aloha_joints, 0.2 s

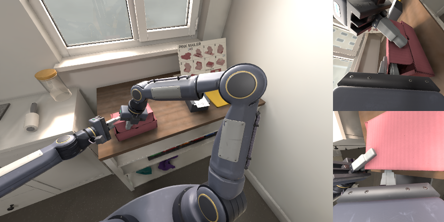R joints -7 32 28 97 -16 48 39, 447 39 863, 8 43 -90, 4 -90 -43, 0. L joints 62 52 74 123 26 1 -174, 494 78 870, 56 -78 -26, -40 1 -92, 7. Torso joints 344. Base. Head -18 47. Camera 48 -24 1357, 65 -21 -73, -31 -95 0
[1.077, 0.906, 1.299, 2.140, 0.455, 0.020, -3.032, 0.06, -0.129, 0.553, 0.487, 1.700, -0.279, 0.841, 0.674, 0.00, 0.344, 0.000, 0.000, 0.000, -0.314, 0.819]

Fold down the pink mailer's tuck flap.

[1.111, 1.017, 1.321, 2.174, 0.298, -0.035, -3.036, 0.00, -0.131, 0.552, 0.480, 1.733, -0.286, 0.805, 0.683, 0.00, 0.344, 0.000, 0.000, 0.000, -0.311, 0.819]
